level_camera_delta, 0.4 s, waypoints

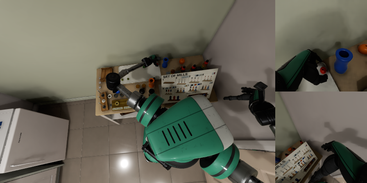R 433 632 217, -32 84 44, 90 13 42, 96, tips 15 -12 123, 21 106 124, 4 106 125, -13 107 122, -28 104 102. L 90 1024 688, 45 89 0, 0 0 -100, 30, tips 15 -16 124, 15 -78 126, 7 -44 74, -10 -41 66, -21 -39 60. Base. Camera 1070, -9 93 36, 100 9 0

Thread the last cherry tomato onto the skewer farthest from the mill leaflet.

R500500500t500500500 L500524501500500500488t500492500i500510500m500500500r500500500l500500500 B500500500
